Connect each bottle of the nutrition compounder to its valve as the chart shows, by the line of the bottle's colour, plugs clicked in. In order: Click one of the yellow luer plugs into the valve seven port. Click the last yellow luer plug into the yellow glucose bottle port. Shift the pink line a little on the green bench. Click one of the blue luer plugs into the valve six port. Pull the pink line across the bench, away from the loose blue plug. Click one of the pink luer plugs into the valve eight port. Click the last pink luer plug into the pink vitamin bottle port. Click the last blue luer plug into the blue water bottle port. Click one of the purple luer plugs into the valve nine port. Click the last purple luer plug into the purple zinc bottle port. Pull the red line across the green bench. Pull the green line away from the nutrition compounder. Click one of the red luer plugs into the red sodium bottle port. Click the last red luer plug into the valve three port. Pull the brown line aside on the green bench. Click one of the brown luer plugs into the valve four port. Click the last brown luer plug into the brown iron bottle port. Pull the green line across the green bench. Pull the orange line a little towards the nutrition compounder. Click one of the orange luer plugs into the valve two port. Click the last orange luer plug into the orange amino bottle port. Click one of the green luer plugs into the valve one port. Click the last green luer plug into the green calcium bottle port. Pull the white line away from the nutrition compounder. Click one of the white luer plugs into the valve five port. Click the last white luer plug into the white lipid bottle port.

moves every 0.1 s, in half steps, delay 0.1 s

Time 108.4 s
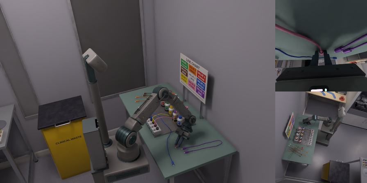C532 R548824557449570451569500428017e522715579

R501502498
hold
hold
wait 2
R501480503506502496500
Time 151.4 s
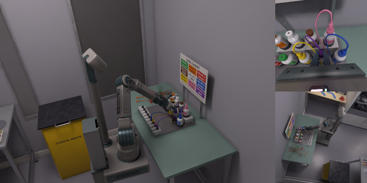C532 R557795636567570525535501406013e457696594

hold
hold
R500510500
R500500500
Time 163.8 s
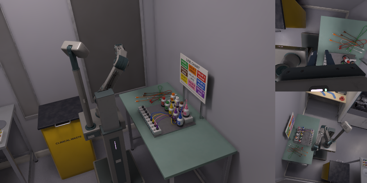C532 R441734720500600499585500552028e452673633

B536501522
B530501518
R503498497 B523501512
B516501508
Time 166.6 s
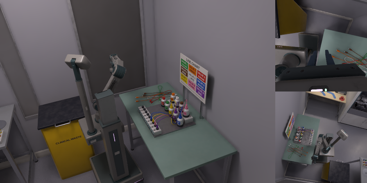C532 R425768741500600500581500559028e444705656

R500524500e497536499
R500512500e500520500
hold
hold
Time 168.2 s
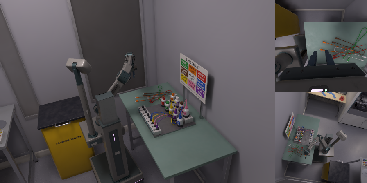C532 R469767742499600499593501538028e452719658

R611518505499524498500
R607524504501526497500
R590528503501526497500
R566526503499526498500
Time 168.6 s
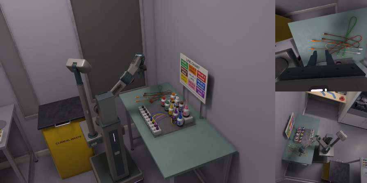C532 R489771742500600499597501523028e457723661

R535514503499516498500
R511506502
R500500500
hold
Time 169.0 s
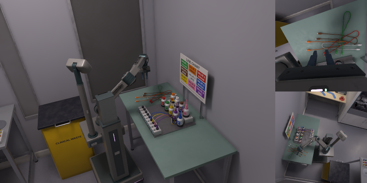C532 R495773743500600499599500513028e460726664

hold
R516500503504502492489
R535500505508504485500
R553500507511506477500
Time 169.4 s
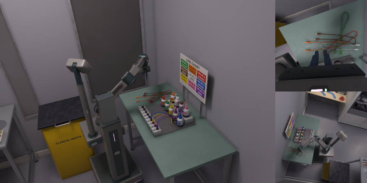C532 R499773743505600501599495512017e460726663

R563498510515506470500
R564498514518508466500
R562498515521508468500
R557500519521508470500
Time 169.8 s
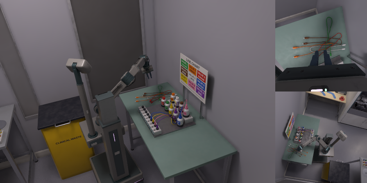C532 R510773745524596510597475506017e459725661

R554502522523508469500
R548506524526510470500
R546510524528510471500
R544514525530510475500
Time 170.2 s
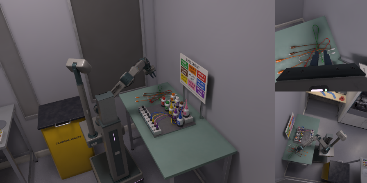C532 R521774750545586523589455494017e457723658

R541516526530510477500e500502487
R538518525533510478500
R534522525533512480500
R532524525535512486500
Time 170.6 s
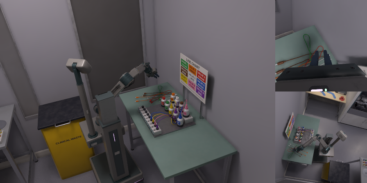C532 R531778755562569537578444474017e457723656

R528526526536512488500
R529532522535514492500
R526532521537514496500
R525534519536516500500
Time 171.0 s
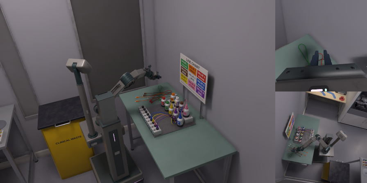C532 R537784760570554547571448453017e460726657

R526534514535518503500
R523534511534520506500
R523536507531522511500
R522536503528524514500
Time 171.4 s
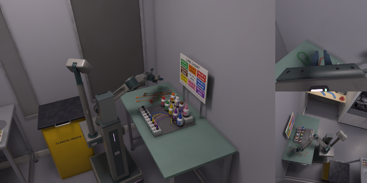C532 R541790762574546549566462435017e467734656

R520534504526524514500
R520532502523526518500
R520530497520526521500
R516530497514528523500
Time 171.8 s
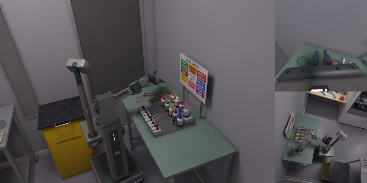C532 R546798763577548542555485418017e475746658

R515528495511530521500
R513526496508530523500
R513526494504530524500
R509522495499530523500
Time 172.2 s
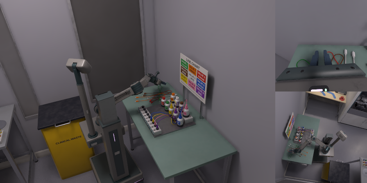C532 R549803762576556531540497408017e476749662

R508520497497530522500
R504518499496528520500
R504518499496524518500
R500520500498514511500
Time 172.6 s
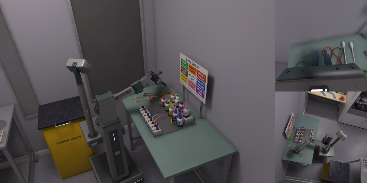C532 R550808761571570513518501402017e477753673

R500522500
R499520498
R499514498
hold
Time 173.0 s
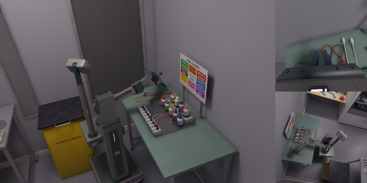C532 R550812761570571512516501401017e478755674

hold
hold
hold
R520514502500506500500
R539530502500512500500
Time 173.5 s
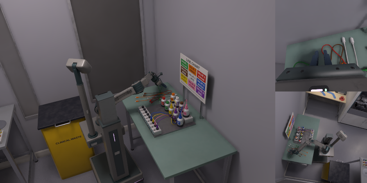C532 R550812761570571512516501401017e478755674

R548540505498514501500
R543538502499514498500
R526532502
R509528501
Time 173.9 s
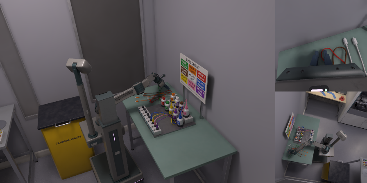C532 R560820761571571504506500400017e479764682

R500522500500500500500
R500518500
hold
hold
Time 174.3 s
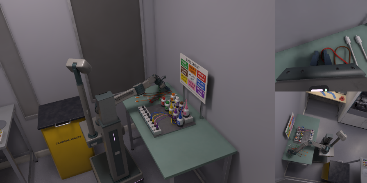C532 R560824761571570504506500400017e480765683

R500508500501500502483
R500504500
R501502502
R501502504
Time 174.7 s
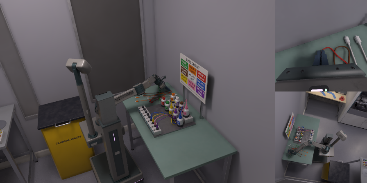C532 R560824761571571504505500400003e480765682

hold
hold
hold
hold
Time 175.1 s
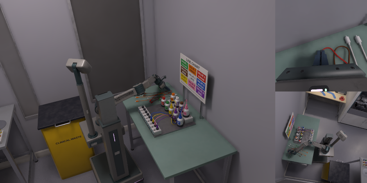C532 R560824761570571504506500400003e480765682

hold
R497480499
R493454498
R487418494499500498500
R485400492501500497500
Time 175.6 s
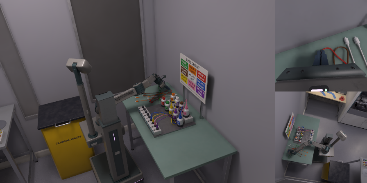C532 R559818761570571504506500400003e478760681

R487388492503500495500
R491388492504500494500
R494388494506500492500
R496386495505500490500
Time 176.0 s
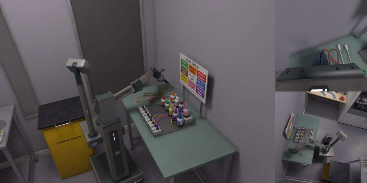C532 R557798760573569506506502400003e475751678

R496384495506500487500
R498384494508502485500
R497384492511504484500
R498384494513504481500
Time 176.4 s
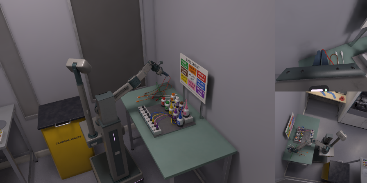C532 R556774758578562508506506400003e470741676

R498384494514504478500
R500384494514504478500
R502384493513504481500
R502384493511504482500
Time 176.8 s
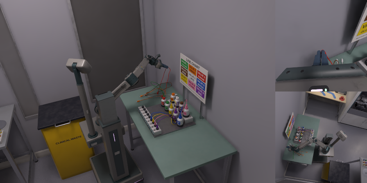C532 R555750757586549511504515401003e465733674

R500384494510504486500
R494390489508504491500
R468418473503504501500
R444450458496506508500
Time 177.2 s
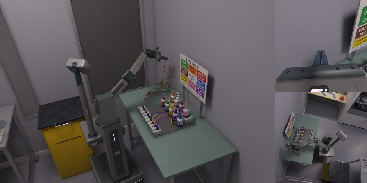C532 R555727755591540512503521402003e460728676

R453476467
R481492487497502503500
hold
hold
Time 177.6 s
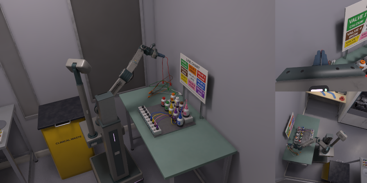C532 R547720750589544509500519402003e455722672

hold
hold
hold
hold
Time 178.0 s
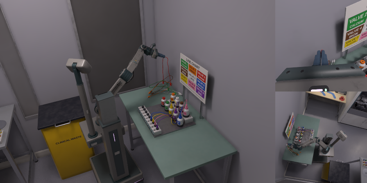C532 R547720750589544509500519402003e455722672

hold
R492500501498498507500
R481500500494498515500
R469498502491496522500
